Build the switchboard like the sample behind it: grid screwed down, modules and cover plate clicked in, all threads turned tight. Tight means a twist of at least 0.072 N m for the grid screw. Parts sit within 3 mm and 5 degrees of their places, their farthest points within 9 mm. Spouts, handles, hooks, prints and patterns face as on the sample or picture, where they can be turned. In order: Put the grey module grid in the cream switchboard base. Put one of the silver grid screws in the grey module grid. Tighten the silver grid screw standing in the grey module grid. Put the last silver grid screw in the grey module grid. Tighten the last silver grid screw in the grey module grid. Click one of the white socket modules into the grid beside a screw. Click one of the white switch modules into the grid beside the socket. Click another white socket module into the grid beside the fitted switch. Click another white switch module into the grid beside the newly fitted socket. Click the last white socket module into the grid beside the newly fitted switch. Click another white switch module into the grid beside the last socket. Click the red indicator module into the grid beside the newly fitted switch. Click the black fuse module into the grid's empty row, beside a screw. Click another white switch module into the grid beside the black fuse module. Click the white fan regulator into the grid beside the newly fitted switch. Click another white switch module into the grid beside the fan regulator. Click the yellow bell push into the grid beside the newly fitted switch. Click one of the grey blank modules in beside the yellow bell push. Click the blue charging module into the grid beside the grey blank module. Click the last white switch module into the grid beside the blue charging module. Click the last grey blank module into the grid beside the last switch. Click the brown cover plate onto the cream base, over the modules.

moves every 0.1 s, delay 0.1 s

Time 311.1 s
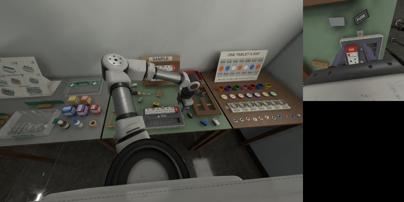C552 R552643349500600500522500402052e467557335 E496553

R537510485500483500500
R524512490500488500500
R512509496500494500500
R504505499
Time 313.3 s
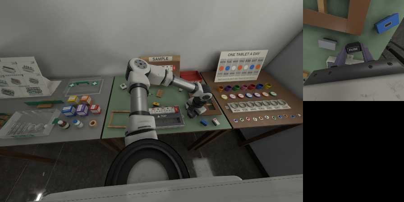C552 R569654344500600500548500412044e485563340 E496553

R495465499500495500500
R485469498501485500500
R474480495500473500500
R462491492500461500500
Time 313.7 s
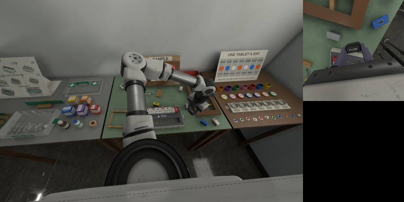C552 R566643343500600501557500418044e480556339 E496553

R454498491500453500500
R451500491500450500500
R450500490500449500500
R450500490500448501500e453500475
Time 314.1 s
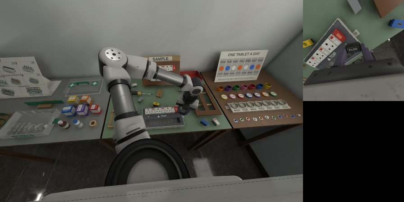C552 R548640339500600500595500469044e463550331 E496553

R450500490500448501500e452506472
R451500490500448500500
R451500490500448500500e457502464
R451500490499448501500e456508461
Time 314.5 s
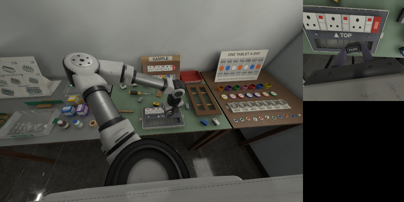C552 R523640334500600501585499553044e439549314 E496553

R451500490500449501500e460503457
R452501491500450501500
R455501491500453500500
R464505493500462500500
